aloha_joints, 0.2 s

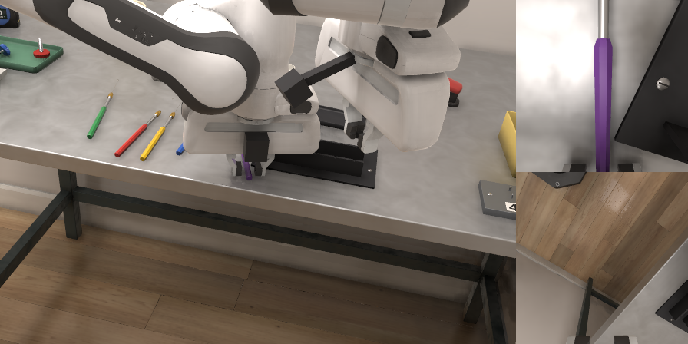R joints -51 -10 67 132 12 52 -120, 539 -211 191, 1 0 -100, 78 63 1, 16. L joints 3 62 45 74 -46 63 80, 678 -46 15, 0 1 -100, 43 -90 -1, 22. Camera -57 -245 516, 81 20 -56, 29 -95 8
[0.056, 1.078, 0.790, 1.296, -0.801, 1.092, 1.388, 0.27, -0.893, -0.174, 1.176, 2.311, 0.206, 0.903, -2.101, 0.20]

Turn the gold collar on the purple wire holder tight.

[0.039, 1.048, 0.814, 1.307, -0.794, 1.118, 1.387, 0.27, -0.893, -0.174, 1.177, 2.311, 0.205, 0.903, -2.100, 0.20]
